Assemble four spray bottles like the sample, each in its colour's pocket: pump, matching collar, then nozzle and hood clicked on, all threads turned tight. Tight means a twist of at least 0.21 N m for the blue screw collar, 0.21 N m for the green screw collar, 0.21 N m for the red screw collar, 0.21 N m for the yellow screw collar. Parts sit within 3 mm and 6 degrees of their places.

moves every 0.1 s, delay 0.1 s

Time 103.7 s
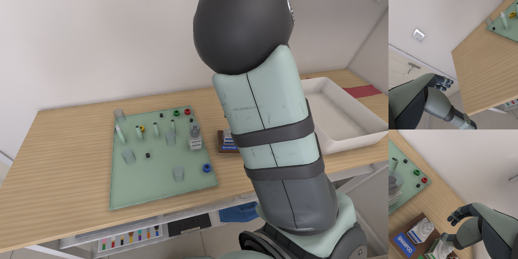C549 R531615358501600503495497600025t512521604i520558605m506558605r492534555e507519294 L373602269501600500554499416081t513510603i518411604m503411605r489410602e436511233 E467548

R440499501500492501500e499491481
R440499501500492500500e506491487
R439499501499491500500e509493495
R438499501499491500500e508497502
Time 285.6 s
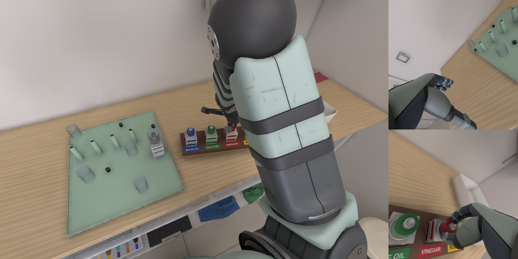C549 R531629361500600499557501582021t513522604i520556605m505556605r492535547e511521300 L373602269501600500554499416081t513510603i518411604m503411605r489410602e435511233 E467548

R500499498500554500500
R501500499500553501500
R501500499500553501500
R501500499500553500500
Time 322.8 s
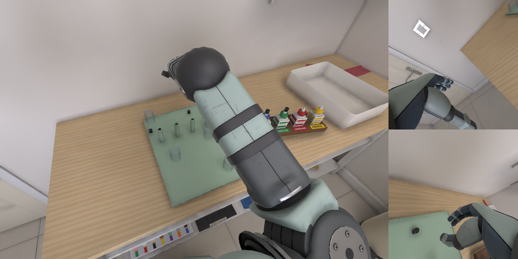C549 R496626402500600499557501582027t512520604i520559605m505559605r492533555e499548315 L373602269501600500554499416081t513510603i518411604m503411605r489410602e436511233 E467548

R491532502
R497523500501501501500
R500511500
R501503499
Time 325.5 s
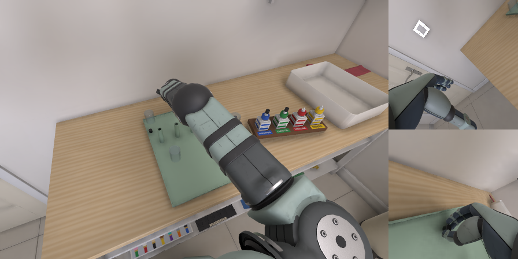C549 R490646403500600498560501580012t513526605i520552605m505550606r492533555e496566319 L373602268501600500554499416081t513510603i518411604m503411605r489410602e436511232 E467548

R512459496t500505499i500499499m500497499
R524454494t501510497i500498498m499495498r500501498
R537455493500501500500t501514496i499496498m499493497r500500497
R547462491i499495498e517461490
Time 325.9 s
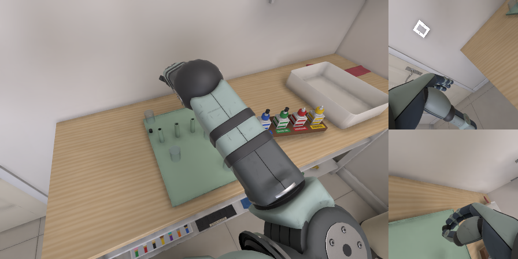C549 R498628401500600499560501580006t513530603i520549604m505548605r492534554e499551317 L373602268501600500553499416081t513510603i518411604m503411605r489410602e436511232 E467548

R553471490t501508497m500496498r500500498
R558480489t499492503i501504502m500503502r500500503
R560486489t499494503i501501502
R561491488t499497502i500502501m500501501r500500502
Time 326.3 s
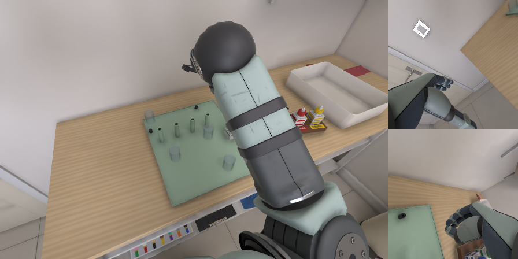C549 R520617397499600499561501579000t513535603i519548605m505545604r492534554e508535313 L373602269501600500553499416081t513510603i518411604m503411605r489410602e436511233 E467548

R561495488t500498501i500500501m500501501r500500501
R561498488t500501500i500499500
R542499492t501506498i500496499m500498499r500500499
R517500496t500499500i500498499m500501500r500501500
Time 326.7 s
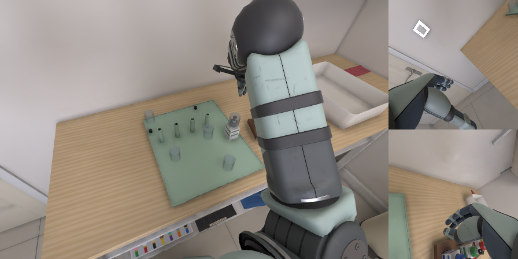C549 R545615393499600499561501579003t513532604i520548606m505547605r492534555e520528312 L373602269501600500553499416081t513510603i518411604m503411605r489410602e435511233 E467548

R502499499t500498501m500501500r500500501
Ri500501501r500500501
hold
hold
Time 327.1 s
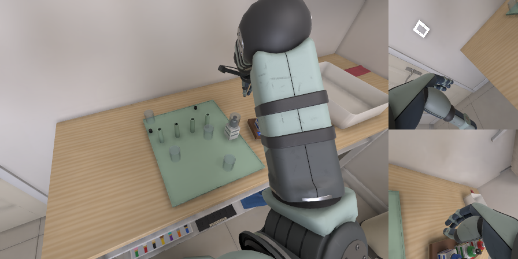C549 R547615393500600499561501579003t513531605i520547605m505547605r492534556e523527312 L373602269501600500553499416081t513510603i518411604m503411605r489410602e435511233 E467548

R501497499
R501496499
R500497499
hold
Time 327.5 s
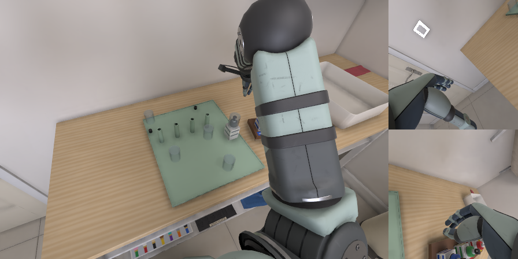C549 R547615393500600499561501579004t513531605i520547606m505547605r492534556e523527312 L373602269501600500554499416081t513510603i518411604m503411605r489410602e435511233 E467548

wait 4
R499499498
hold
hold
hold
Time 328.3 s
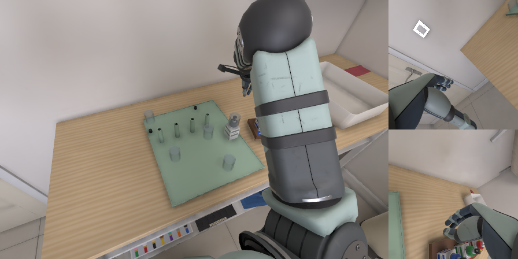C549 R547614393500600499561501579004t513531605i520547606m505547605r492534556e522527312 L373602269501600500554499416081t513510603i518411604m503411605r489410602e435511233 E467548

Rt500499500i501502500m500499500
Rt499490502i500513502m500494494
Rt500476502i498526502m499487480
Rt500466500i495533500m500488466
Rt501470498i496528497m500496466
Rt500478496i495518496m501501480
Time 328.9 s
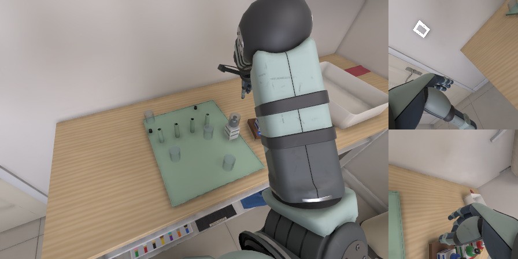C549 R547614393500600499561501579029t512511607i518571608m504534585r492534556e522527312 L373602269501600500554499416081t513510603i518411604m503411605r489410602e435511233 E467548

Rt500489497
Ri497504498m500501497
hold
Rm500501498
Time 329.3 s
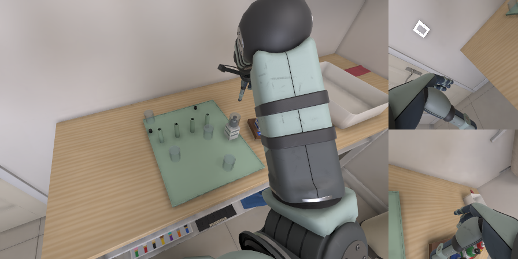C549 R547614393500600499561501579059t513490603i513588604m505536564r492534556e522527312 L373602269501600500554499416081t513510603i518411604m503411605r489410602e435511233 E467548

hold
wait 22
R499499499t500502501i500499501
R492500501501501501500t500509501i500496500
R484502503502503503500t500512501i500492500
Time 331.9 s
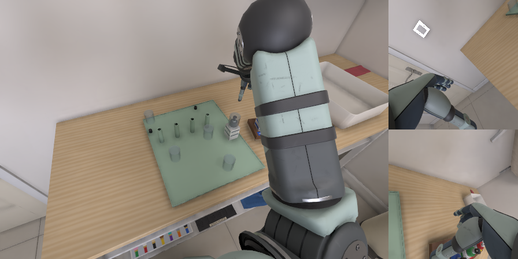C549 R546614393499600499561501579058t512490603i513585605m505537562r492534556e522527312 L373602269501600500554499416081t513510603i518411604m503411605r489410602e435511233 E467548

R474505505504505504500t500513500i500491500
R464507507505506506500t500512500i500490500
R456510509507508508500t500511500i500490500
R451514510509511509500t500511500i500489500
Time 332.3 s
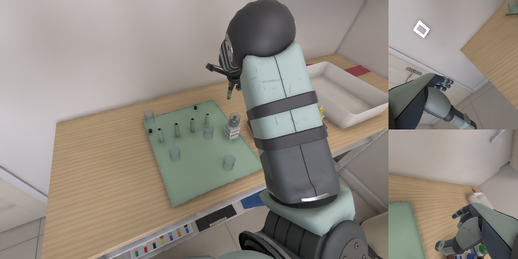C549 R533617396492600505567502574037t513506604i513574605m505537562r492534556e519529312 L373602269501600500554499416081t513510603i518411604m503411605r489410602e435511233 E467548

R449518511511513510500t500505500i500489500
R449522510512513510500t500503500i500495500
R454527508514515511500t500502500i500496500
R461530506515516511500t500503500
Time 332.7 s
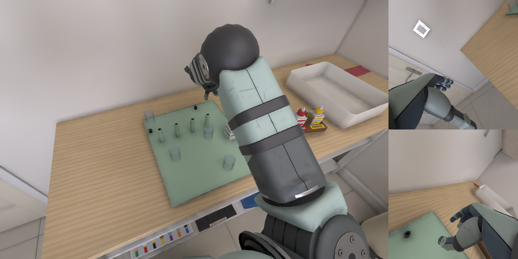C549 R511626401481595524580501560024t512514604i513563605m505537562r492534556e510537315 L373602269501600500554499416081t513510603i518411604m503411605r489410602e435511233 E467548

R473531504515515509500t500504500
R484528502513513507500i500496500r500500499
R492522500510510505500t500501500i500499500
R497515499508506504500t500502500i500498500
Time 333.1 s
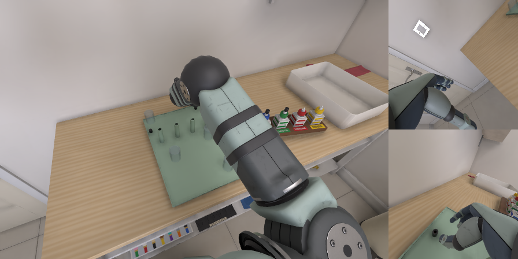C549 R501639404477586546591501542019t513517604i513560605m505537562r492534555e501550318 L373602269501600500554499416081t513510603i518411604m503411605r489410602e436511233 E467548

R500508499504503502500t500501500i500501500
Rr500500501
hold
hold
hold
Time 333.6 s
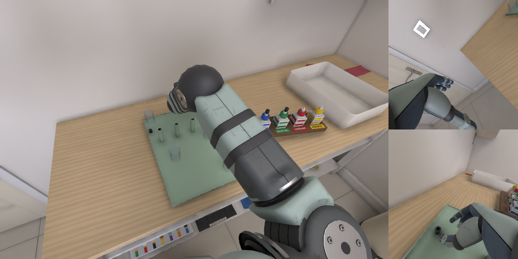C549 R501642404477583552592501539019t513518604i513561605m505537562r492534556e500555319 L373602269501600500553499416081t513510603i518411604m503411605r489410602e436511233 E467548

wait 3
R500503502501500500500
R498507505
R497510507501500500500
R497512508
